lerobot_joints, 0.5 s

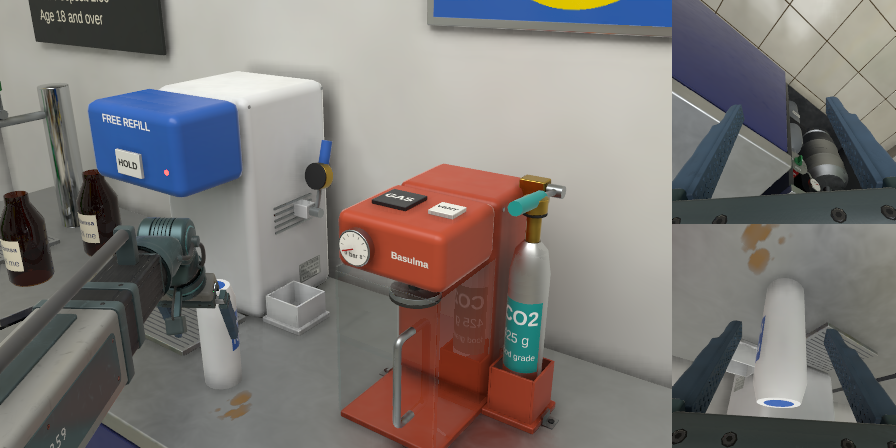R joints 12 35 77 0 -60 0, 668 -301 144, 49 -10 -87, 21 98 0, 80. L joints 0 132 210 0 -90 0, 794 170 112, 0 0 -100, 0 100 0, 80. Torso joints 742. Camera -335 -412 712, 92 -10 -37, -11 -99 -3
{"right_j1.pos": 11.9, "right_j2.pos": 35.2, "right_j3.pos": 76.7, "right_j4.pos": -0.1, "right_j5.pos": -60.0, "right_j6.pos": 0.1, "right_grip.pos": 100, "left_j1.pos": 0.0, "left_j2.pos": 131.9, "left_j3.pos": 210.5, "left_j4.pos": 0.0, "left_j5.pos": -90.0, "left_j6.pos": 0.0, "left_grip.pos": 100, "t1.pos": 742.1}

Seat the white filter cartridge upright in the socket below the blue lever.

{"right_j1.pos": 11.7, "right_j2.pos": 67.0, "right_j3.pos": 107.7, "right_j4.pos": -0.2, "right_j5.pos": -60.0, "right_j6.pos": 0.4, "right_grip.pos": 100, "left_j1.pos": 0.0, "left_j2.pos": 131.8, "left_j3.pos": 210.4, "left_j4.pos": 0.0, "left_j5.pos": -89.9, "left_j6.pos": 0.0, "left_grip.pos": 100, "t1.pos": 742.1}
